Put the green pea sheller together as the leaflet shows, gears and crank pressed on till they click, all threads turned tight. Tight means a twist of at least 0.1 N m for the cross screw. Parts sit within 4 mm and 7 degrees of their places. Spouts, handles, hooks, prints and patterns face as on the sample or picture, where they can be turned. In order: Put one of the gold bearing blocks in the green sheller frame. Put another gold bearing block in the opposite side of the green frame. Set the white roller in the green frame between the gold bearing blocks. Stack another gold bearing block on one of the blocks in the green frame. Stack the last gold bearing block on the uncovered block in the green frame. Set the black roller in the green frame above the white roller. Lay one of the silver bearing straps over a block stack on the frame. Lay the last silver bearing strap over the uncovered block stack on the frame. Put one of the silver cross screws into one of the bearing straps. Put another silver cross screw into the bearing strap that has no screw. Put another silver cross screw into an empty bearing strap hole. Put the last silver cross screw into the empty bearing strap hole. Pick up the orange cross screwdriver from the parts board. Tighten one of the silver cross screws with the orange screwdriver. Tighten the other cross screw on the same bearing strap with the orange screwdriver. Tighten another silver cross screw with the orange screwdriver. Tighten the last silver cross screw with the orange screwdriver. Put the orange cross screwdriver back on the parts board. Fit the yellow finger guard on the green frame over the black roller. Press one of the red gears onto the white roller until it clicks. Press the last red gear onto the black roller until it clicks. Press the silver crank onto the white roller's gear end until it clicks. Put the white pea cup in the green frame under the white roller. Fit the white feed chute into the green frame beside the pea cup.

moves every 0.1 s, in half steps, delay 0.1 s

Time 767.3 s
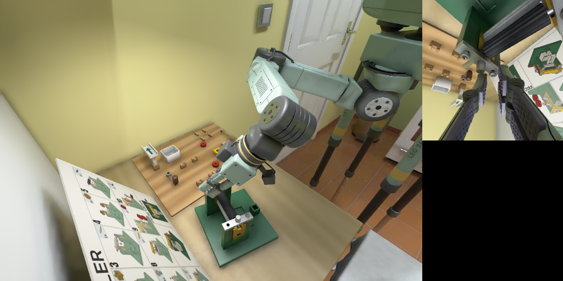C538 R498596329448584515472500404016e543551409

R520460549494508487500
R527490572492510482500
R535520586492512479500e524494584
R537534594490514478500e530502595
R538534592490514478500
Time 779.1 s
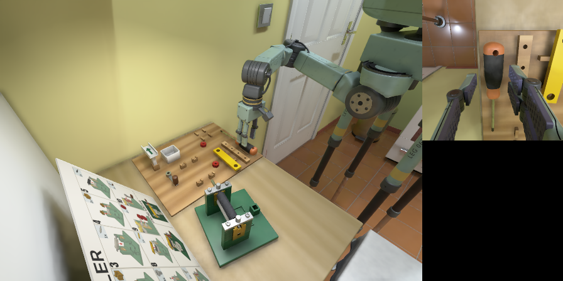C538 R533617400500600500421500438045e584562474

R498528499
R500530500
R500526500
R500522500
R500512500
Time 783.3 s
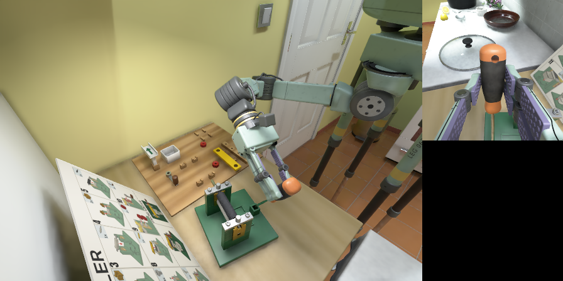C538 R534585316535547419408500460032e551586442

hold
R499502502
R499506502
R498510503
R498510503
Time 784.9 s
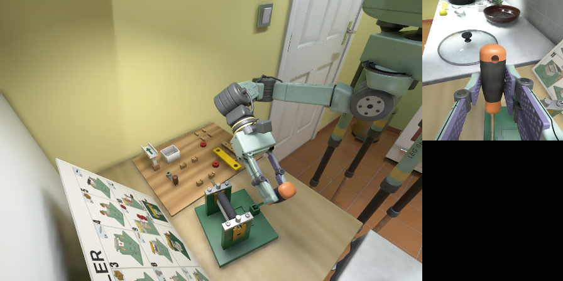C538 R534589318534554423408501460032e551583442

R495490513527500514500
R493492512527500514500
R493494512527500514500
R493494512526500515500
R493494512524500514500
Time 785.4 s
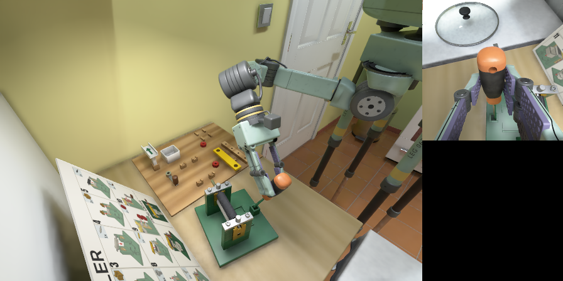C538 R532587321528573438408501460032e550565439

R493492512527500514500
R493494512527500514500
R495494513527500514500
R495494513527500514500
R495496513527500514500
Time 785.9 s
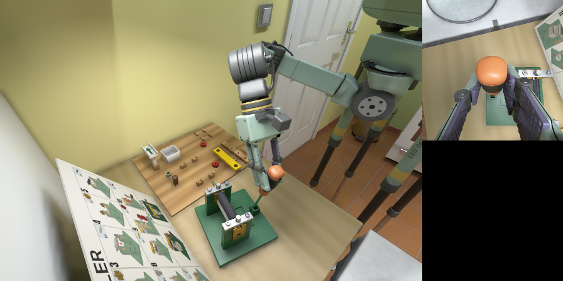C538 R531585324519588457408500460031e551550432

R496496511530500513500e501462468
R496496511528500512500e494480464
R494496510528500512500e491490464
R495500513528500512500e489494463
R496504511528500512500
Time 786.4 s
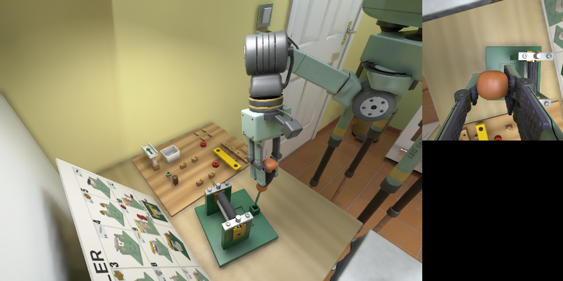C538 R529584328508598481408500460031e549545423

R495506513530500513500
R496506511528500512500
R496508507516500507500
R498510503
R501510503502500501500
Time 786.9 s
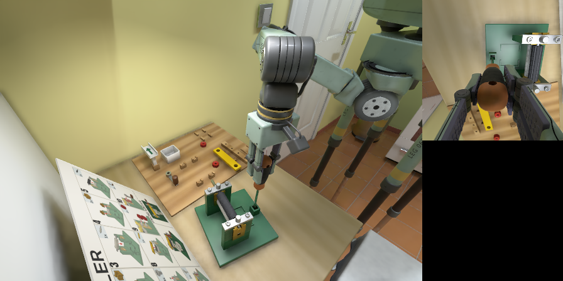C538 R528586330500600500408500460031e549540417

R501508503
R500506500
hold
hold
R499484502
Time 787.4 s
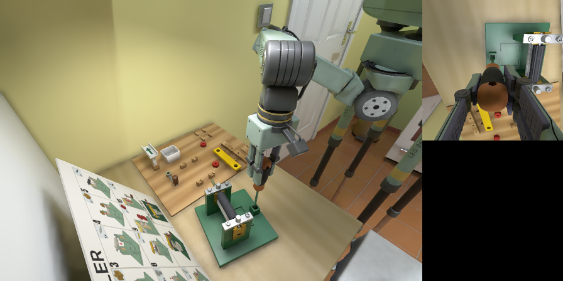C538 R528587330500600500408500460031e549540417

R499460502
R499426502
R501404498502498501500
R499396495500488500500
R495400488500474500500
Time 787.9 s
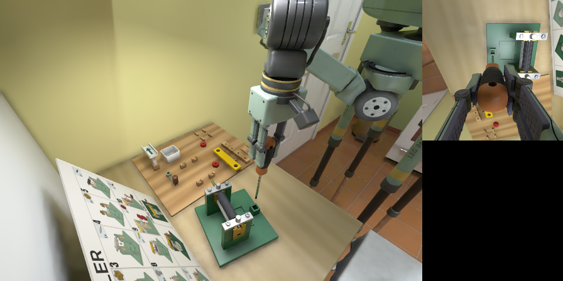C538 R528567330500600501410500457031e552532413

R490424478500442500500
R484454467500412500500
R480482463503400499500
R480496460502394501500
R481502461500394500500
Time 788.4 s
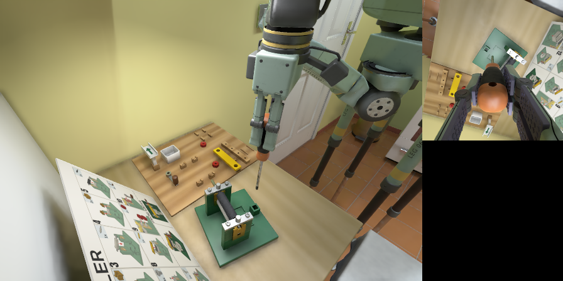C538 R524555321500600501467501405031e550533398

R482500464500396500500e497512459
R482500464500400500500e503502460
R483500466500408500500e504500463
R488502474500426500500e503502472
R491506483500450500500e501504482
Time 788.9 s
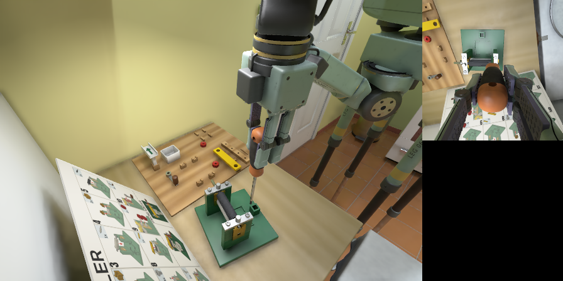C538 R519555312500600501552501415031e549535386

R496504491500476500500e502506497
Re502502501
hold
R500500500498500499500
hold
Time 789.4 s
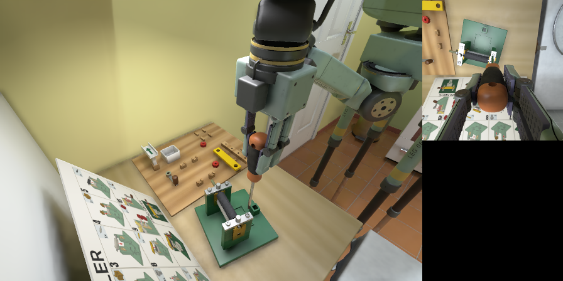C538 R519556311500600500561500421031e549535385

R498508499
R499516497
R499518497
R500514500
R499510502
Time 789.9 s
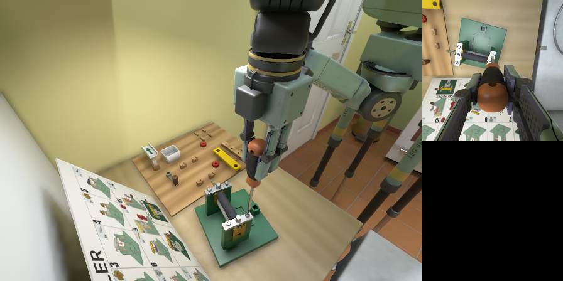C538 R518560311500600500561500421031e548537386

R499508502500508500500
R500506500500546500500
R499502502500588500500
R501502503500606500500
R502502501500608500500
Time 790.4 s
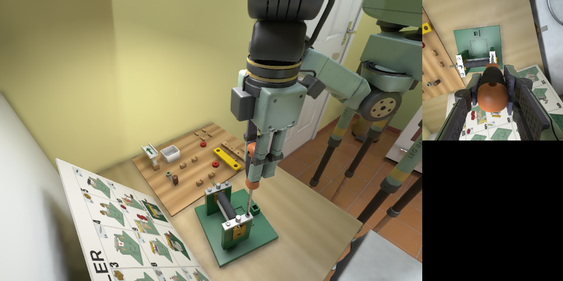C538 R518561311500600500511500401031e549536388

R502500501500610500500
R502502501501612498500
R502502501501608498500
R502502501500608500500
R502502501500612500500
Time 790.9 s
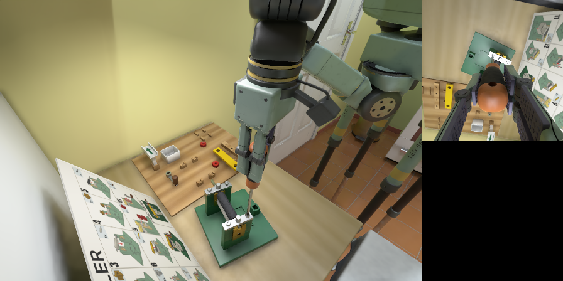C538 R519561311500600500420500441031e551531390

R503502499501612498500e504494500
R503502499501612498500
R503502499500610500500e503494502
R501502498500610500500e498504499
R499502497499608497500
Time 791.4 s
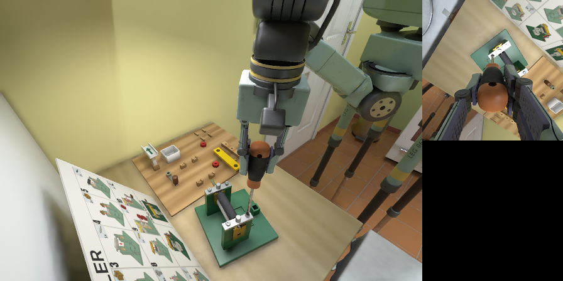C538 R519561311499600500409499541031e552530390

R499502497498608499500e497506501
R501502498500608500500
R499502497500612500500e502498501
R498502499500610500500e497504501
R498502499500612500500
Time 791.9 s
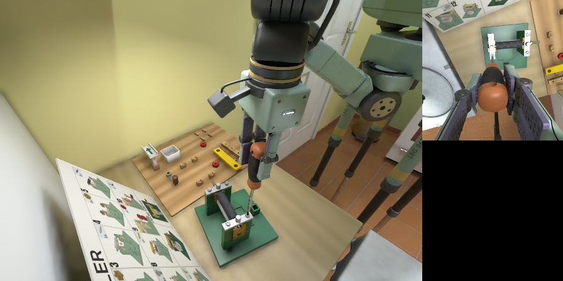C538 R519561311500600500500500600031e552530389

R498502499500608500500e497506501
R500502500500610500500
R498502499500612500500e497504501
R499502502500610500500e497506501
R499502502502602501500
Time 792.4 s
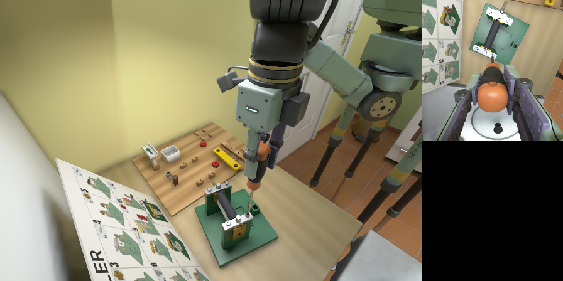C538 R519561311500600499586500551031e552530390

R499502502502564501500
hold
hold
hold
R501496498
R501490498503492499500
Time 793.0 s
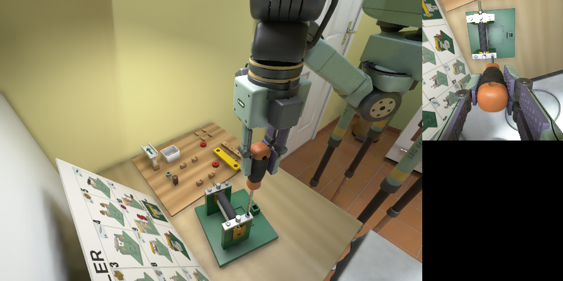C538 R519561311500600500594500534031e553529390

R501490498500452500500
R503496499500408500500
R502502501500388500500
R502502501500388500500
R501500503500388500500
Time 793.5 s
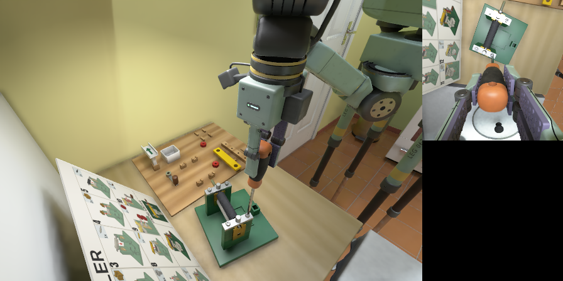C538 R519560311500600500551500586031e551532389

R501500503500388500500
R500502500500386500500
R499502502500384500500
R499500502500386500500
R499500502500386500500
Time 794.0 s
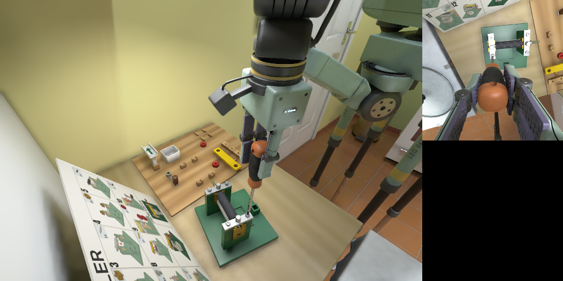C538 R519560311500600500448500585031e548537388

R499500502500388500500
R500500500500388500500
R498500499500388500500
R498500499501386498500e499502497
R497498501500384500500
